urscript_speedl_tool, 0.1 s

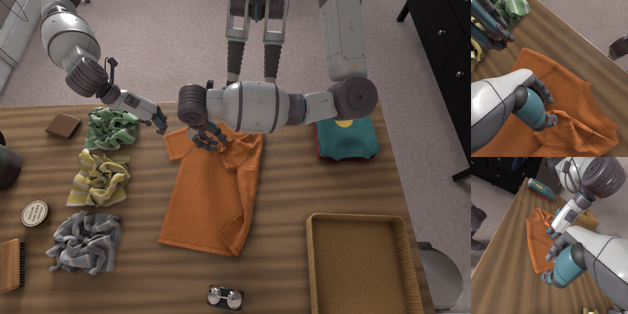R -330 768 478, 0 100 0, 93 0 -35, 28, tips 21 34 153, 30 82 155, 6 82 154. L -109 820 429, 57 81 -10, 80 -58 -14, 29, tips 21 -33 153, 30 -82 154, 6 -82 154. Base. Camera 1641, -5 91 41, 100 6 0

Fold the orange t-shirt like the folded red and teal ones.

speedl(in_tool([0.000, 0.000, 0.000, 0.00, 0.00, 0.00]), a=5) # right
rq_move(196) # right
set_thumb([0.000, 0.000, 0.000]) # right
set_index([0.000, 0.000, 0.000]) # right
set_middle([0.000, 0.000, 0.000]) # right
speedl(in_tool([0.009, -0.011, -0.067, 0.00, 0.00, 0.00]), a=5) # left
rq_move(195) # left
set_thumb([0.000, 0.000, 0.000]) # left
set_index([0.000, 0.000, 0.000]) # left
set_middle([0.000, 0.000, 0.000]) # left
set_base([0.000, 0.000, 0.00])
